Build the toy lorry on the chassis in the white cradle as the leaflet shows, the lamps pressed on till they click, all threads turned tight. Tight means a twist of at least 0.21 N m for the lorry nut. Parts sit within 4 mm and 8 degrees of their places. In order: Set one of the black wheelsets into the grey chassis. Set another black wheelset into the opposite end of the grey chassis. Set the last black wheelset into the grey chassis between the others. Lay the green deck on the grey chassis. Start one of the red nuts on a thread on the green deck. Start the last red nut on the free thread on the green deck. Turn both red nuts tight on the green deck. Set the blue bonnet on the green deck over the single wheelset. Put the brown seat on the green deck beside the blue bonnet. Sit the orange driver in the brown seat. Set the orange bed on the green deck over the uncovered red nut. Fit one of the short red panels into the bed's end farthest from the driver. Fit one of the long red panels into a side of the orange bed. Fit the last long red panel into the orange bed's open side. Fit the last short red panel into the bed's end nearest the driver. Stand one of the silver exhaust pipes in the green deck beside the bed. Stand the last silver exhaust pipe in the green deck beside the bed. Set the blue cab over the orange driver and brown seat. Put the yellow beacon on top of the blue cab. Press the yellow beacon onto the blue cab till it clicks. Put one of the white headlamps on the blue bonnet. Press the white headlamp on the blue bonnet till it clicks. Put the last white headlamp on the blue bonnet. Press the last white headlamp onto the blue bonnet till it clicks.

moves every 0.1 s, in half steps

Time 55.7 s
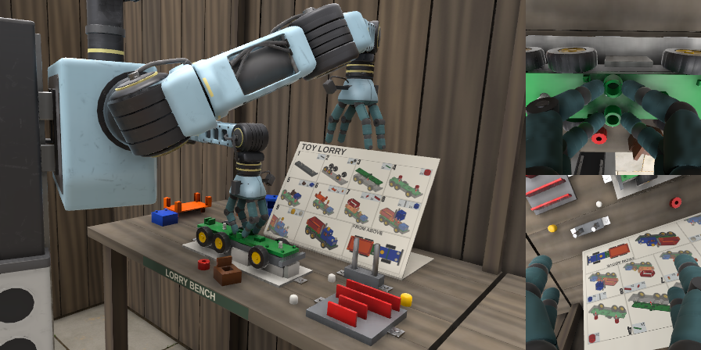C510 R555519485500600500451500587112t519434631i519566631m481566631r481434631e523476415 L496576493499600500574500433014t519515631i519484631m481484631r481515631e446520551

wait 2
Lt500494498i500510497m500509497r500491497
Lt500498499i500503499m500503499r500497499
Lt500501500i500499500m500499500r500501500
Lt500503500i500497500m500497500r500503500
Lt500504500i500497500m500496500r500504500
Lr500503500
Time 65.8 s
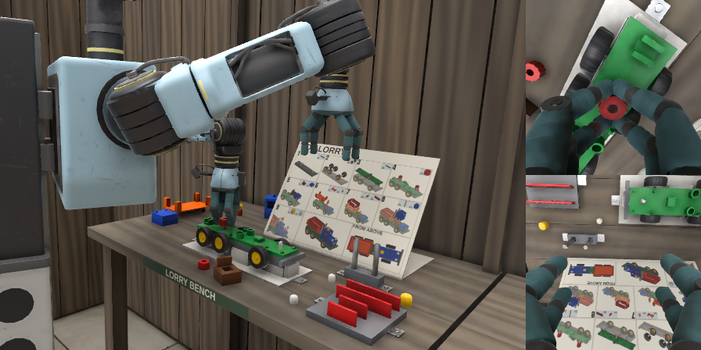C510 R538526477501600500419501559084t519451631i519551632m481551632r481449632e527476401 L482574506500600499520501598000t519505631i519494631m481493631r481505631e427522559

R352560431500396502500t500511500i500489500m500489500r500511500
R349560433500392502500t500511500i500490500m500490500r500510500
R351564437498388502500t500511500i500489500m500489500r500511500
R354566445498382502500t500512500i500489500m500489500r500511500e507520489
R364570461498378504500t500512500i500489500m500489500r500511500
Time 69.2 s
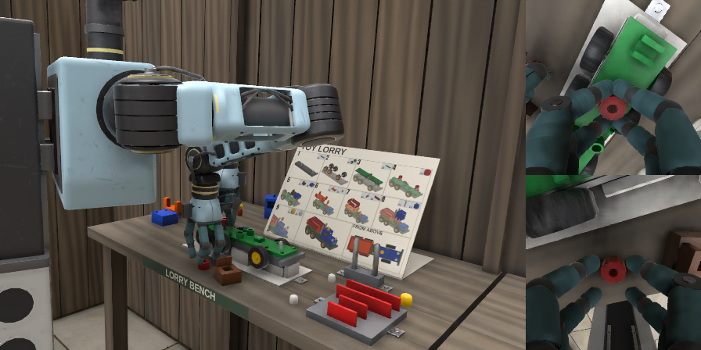C510 R473587477500600500554500416024t519480631i519520631m481520631r481480631e524505428 L482574506500600499521501598000t519505631i519494631m481493631r481505631e427522559

R500534498
R500522498
R498510498500500500500
hold
hold
hold
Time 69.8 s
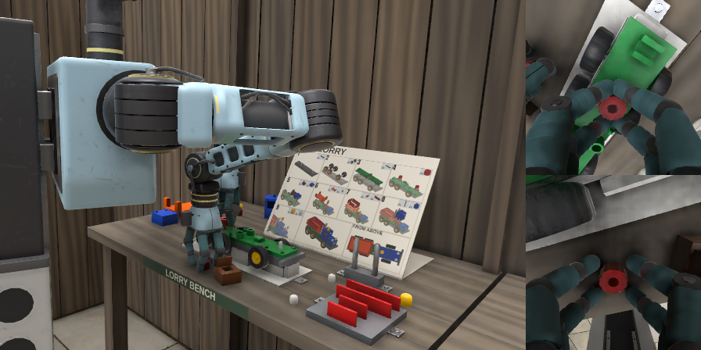C510 R473591477500600500554500416024t519480631i519520631m481520631r481480631e524507429 L482574506500600499521501598000t519505631i519494631m481493631r481505631e427522559

Rt500505500i500496500m500496500r500504500
R500500500
Rt500505500i500496500m500496500r500504500
Rt500505500i500496500m500496500r500504500
Rt500505500i500496500m500496500r500504500
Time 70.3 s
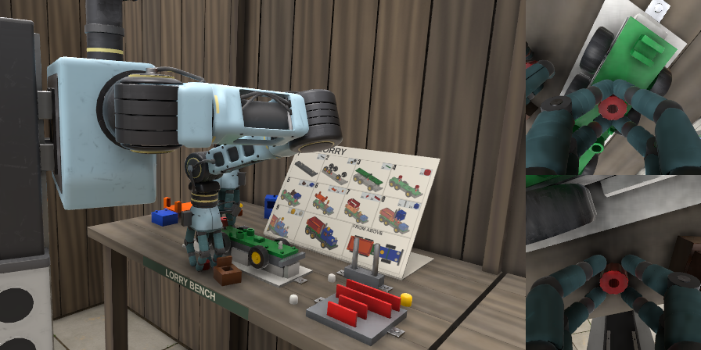C510 R473591478500600500554500416012t519487631i519515631m481515631r481485631e524507429 L482574506500600499521501598000t519505631i519494631m481493631r481505631e427522559

Rt500505500i500496500m500496500r500504500
Rt500505500i500496500m500496500r500504500
Rt500505500i500496500m500496500r500504500
Rt500505500i500496500m500496500r500504500
Ri500496500m500496500r500504500
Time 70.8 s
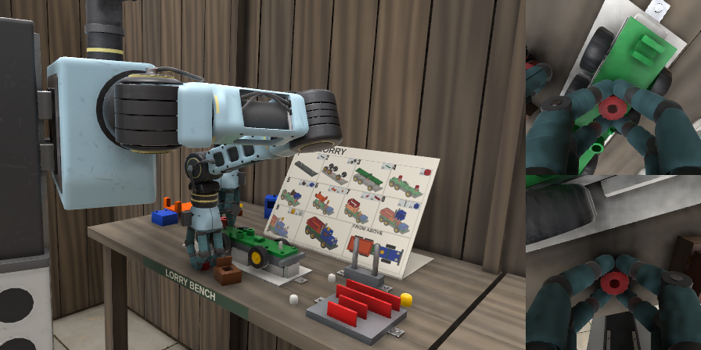C510 R473591478500600500554500416000t519494631i519510631m481510631r481490631e524507429 L482574506500600499521501598000t519505631i519494631m481493631r481505631e427522559

Ri500495500m500495500r500505500
Ri500495500m500495500r500505500
Rt500503499i500496499m500497499r500503499
Rt500507497i500491496m500492496r500508496
Rt500510495i500486493m500487493r500513493
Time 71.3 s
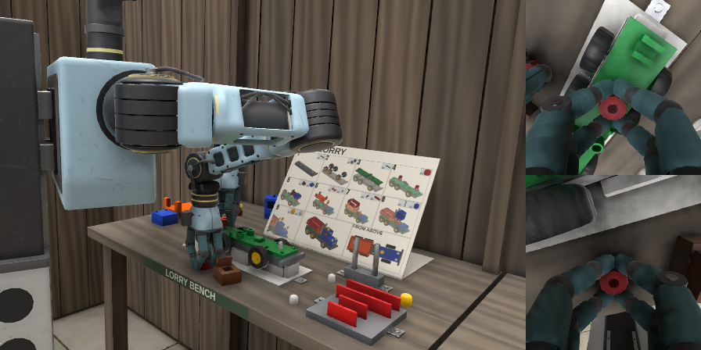C510 R473591478500600500554500416000t519496631i519507631m481506631r481494631e524507429 L482574506500600499521501598000t519505631i519494631m481493631r481505631e427522559

Rt500510495
hold
R498498498
R498492498
R498474498
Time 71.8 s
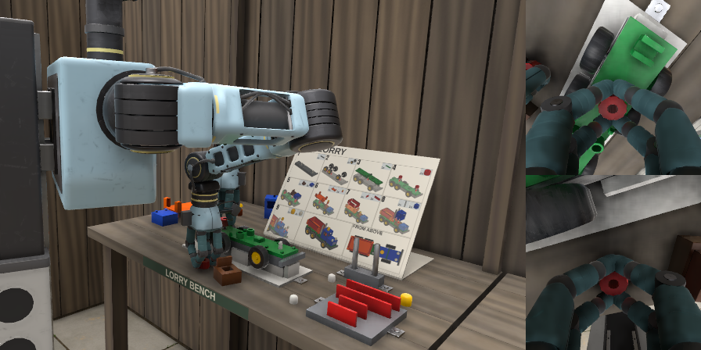C510 R473591477500600500554500416000t520499630i519505630m481503629r481497629e524507429 L482574506500600499521501598000t519505631i519494631m481493631r481505631e427522559

R500454498500498500500
R503430494500494500500
R505414491500484500500
R513402479500460500500
R520402468500434500500
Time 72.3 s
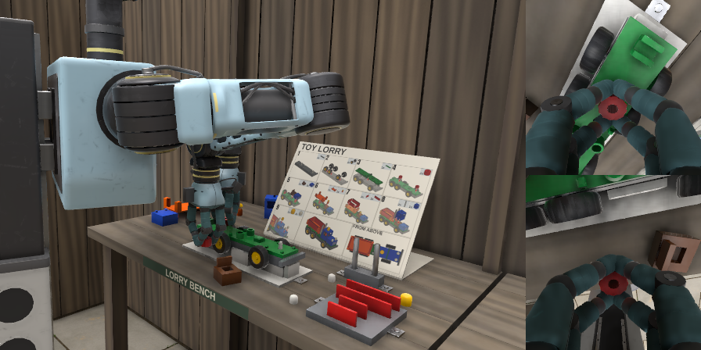C510 R474575476500600500565500424000t520499630i519505630m481503629r481497629e526500425 L482574506500600499521501598000t519505631i519494631m481493631r481505631e427522559

R530420455500408500500
R539446448498388500500
R550468452498378500500
R563482464498374500500e519488428
R579486480498372500500
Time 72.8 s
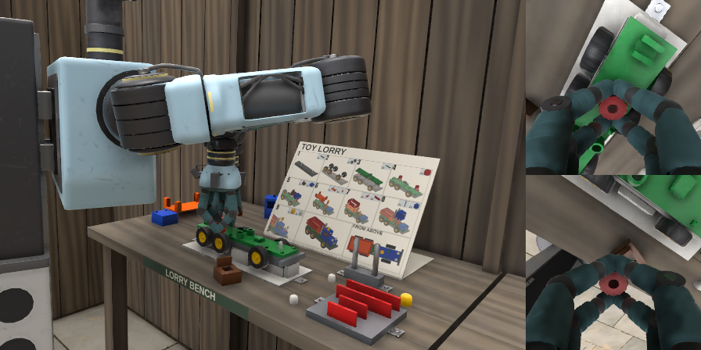C510 R484566468500600501600500492000t520499629i519505630m481503629r481497629e531494411 L482574506500600499521501598000t519505631i519494631m481493631r481505631e427522559

R593488496498372500500
R611488514500370500500
R623490530500372500500
R624496536500378500500
R614504537500392498500
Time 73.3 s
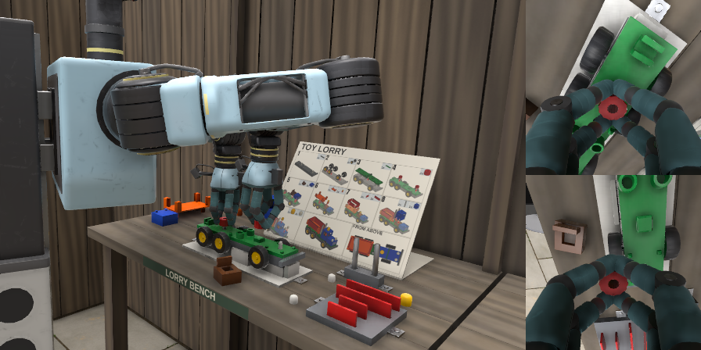C510 R507564472499600500570501572000t520499629i519505630m481503629r481497629e533495401 L482574506500600499520501598000t519505631i519494631m481493631r481505631e427522559

R585524527500420498500
R552542517500450498500
R523538507500474498500
R508524503
R502508500
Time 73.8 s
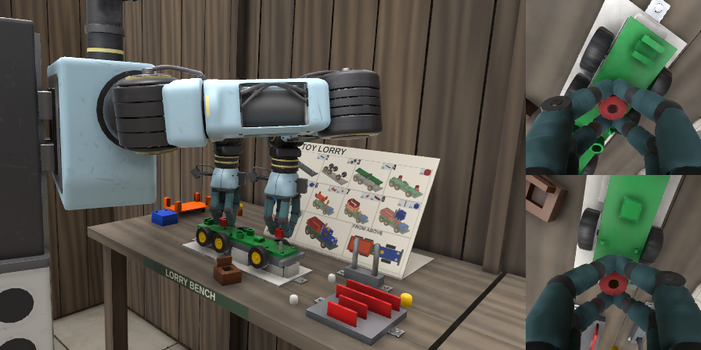C510 R516570475500600500545501589000t520499629i519505630m481503629r481497629e533499402 L482574506500600499520501598000t519505631i519494631m481493631r481505631e427522559

hold
hold
hold
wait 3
R496498499
hold
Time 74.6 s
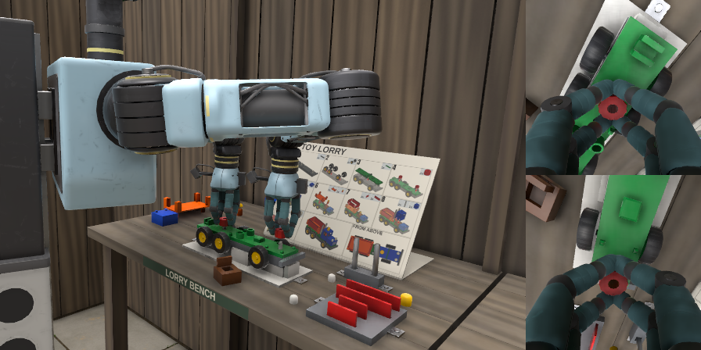C510 R516570475500600500545500589000t520499629i519505630m481503629r481497629e533500402 L482574506500600499520501598000t519505631i519494631m481493631r481505631e427522559

hold
hold
hold
R500502498
R500506498502500498500
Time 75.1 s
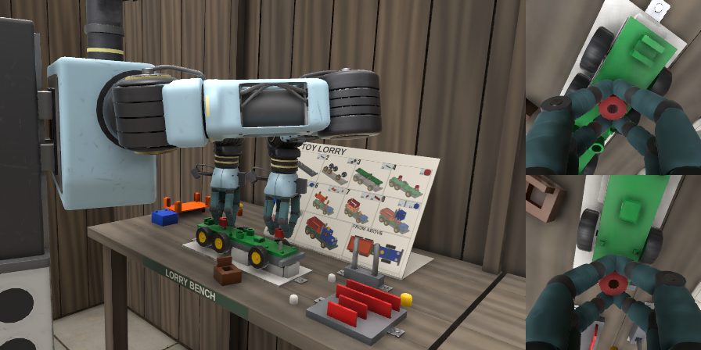C510 R516570475500600500545500589000t520499629i519505630m481503629r481497629e533499402 L482574506500600499520501598000t519505631i519494631m481493631r481505631e427522559

R500508498
R498510500
R498512500
R498512500
R500512498
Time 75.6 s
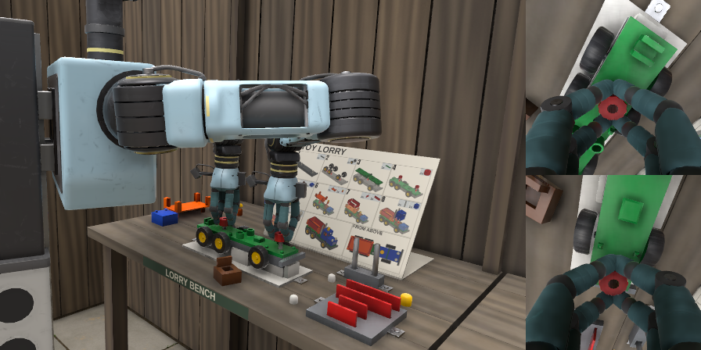C510 R516573475501600501545499589000t520499629i519505630m481503629r481497629e533500402 L482574506500600499520501598000t519505631i519494631m481493631r481505631e427522559

R500512498
R498510498
hold
hold
hold
R498498500500516500500t499508496i500485492m500488494r500513493 L498500498500516500500t500489495i500518491m500517492r500482491
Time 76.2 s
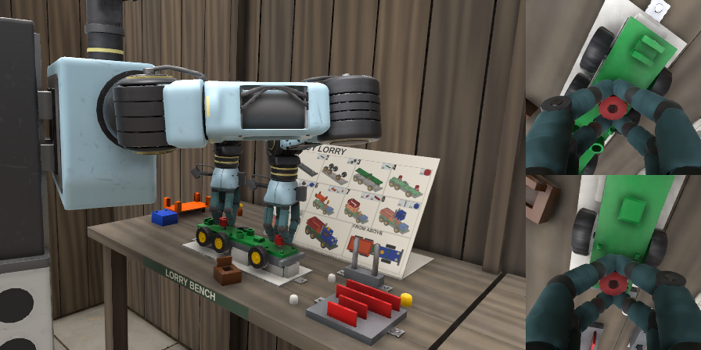C510 R516574475500600501545499589000t520499629i519505630m481503629r481497629e533501402 L482574506500600499521501598000t519505631i519494631m481493631r481505631e427522559

R498496500500536500500t499516491i500474483m500477485r500523485e499492504 L498500498500536498500t499482489i500528481m500528482r500472481
R498496502500574500500t499522485i500466474m500469476r500531476 L498500498500574498500t499475484i500537472m500536473r500464471
R500498500500608500500t499520487i500468477m500471479r500529479 L498500498500608498500
R498498500500634500500t499521486i500467475m500470477r500531477 L498500498500632500500i500535472r500465471
R498498500500644500500t498522485i500466473m500469475r500532475 L498500498500642500500
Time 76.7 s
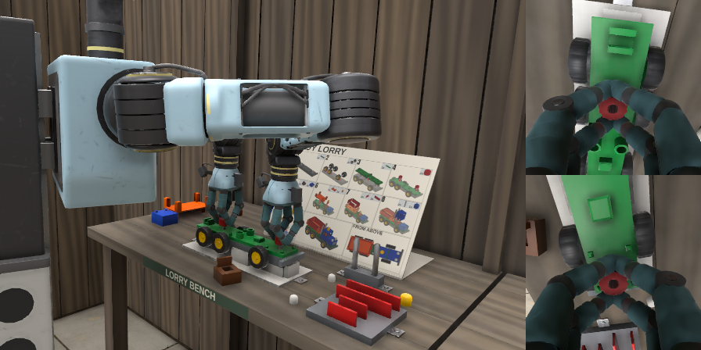C510 R516574475500600500584500554000t520499629i519505631m481503629r481497629e533501403 L482574506500600499567500574000t519501629i519496631m481497630r481503631e427521559

R498498500500648500500e500498502 L498500498500646500500t499479486
R498498500500648500500 L498500498500646498500
R498498500500650500500 L498500498500648498500
R500498500500650500500 L498500500500648498500
R500498498500650500500e500498500 L498500500500648500500
